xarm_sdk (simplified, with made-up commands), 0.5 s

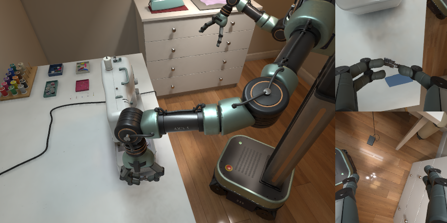R 532 -247 904, 33 28 -90, 91 -34 23, 126, tips 0 -75 146, 12 74 147, -12 74 147. L 335 725 894, -12 6 -99, -85 -52 7, 23, tips 0 21 129, 12 -20 131, -12 -17 129. Camera 99 972 1540, 36 -60 -71, -86 -52 0
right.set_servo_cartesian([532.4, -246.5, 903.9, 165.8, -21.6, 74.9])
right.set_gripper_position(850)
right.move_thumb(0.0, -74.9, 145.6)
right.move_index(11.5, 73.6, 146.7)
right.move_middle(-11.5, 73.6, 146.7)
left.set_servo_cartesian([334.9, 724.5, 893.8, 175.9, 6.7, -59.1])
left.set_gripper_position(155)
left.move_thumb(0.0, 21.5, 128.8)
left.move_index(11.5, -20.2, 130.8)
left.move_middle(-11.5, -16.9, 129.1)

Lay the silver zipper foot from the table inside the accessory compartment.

right.set_servo_cartesian([532.4, -246.4, 904.0, 165.8, -21.6, 75.0])
left.set_servo_cartesian([338.8, 679.2, 896.0, 169.6, 9.5, -90.4])
left.set_gripper_position(54)
left.move_thumb(0.0, 19.1, 127.6)
left.move_index(11.5, -16.2, 129.4)
left.move_middle(-11.5, -16.8, 129.2)
